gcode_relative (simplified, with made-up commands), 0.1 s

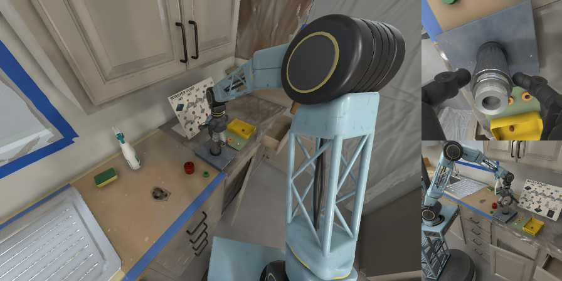R 628 289 1041, -1 0 -100, 78 63 -1, 60, tips 0 -43 167, 30 125 157, 0 41 169, -30 122 160. Base. Head 10 44. Camera 21 217 1639, 71 12 -70, 17 -99 0

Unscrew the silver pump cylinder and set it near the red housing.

G91 G1 X-0.1 Y-0.4 Z-0.2 A-0.1 B0.0 C-9.6 S60.5
